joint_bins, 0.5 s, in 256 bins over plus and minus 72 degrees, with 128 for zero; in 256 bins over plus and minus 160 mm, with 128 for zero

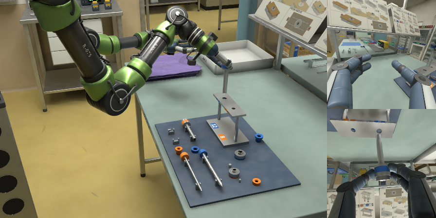R joints -18 16 107 -55 -96 -67, 657 -176 276, 71 -10 -70, 13 99 0, 27, tips 0 -22 145, 12 22 146, -12 23 146. L joints 9 28 56 90 -93 -6, 732 102 242, 72 -70 0, -70 -72 0, 45, tips 0 32 145, 12 -31 146, -12 -31 146. Torso joints 739. Base. Camera -81 -1025 735, 43 75 -50, 86 -51 -2

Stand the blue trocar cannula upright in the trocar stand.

128 128 127 128 129 129 25 128 128 128 128 128 128 128 128 128 128 128 128 128 128 128 92 128 128 128 128 128 128 128 128 128 128 128 128 128
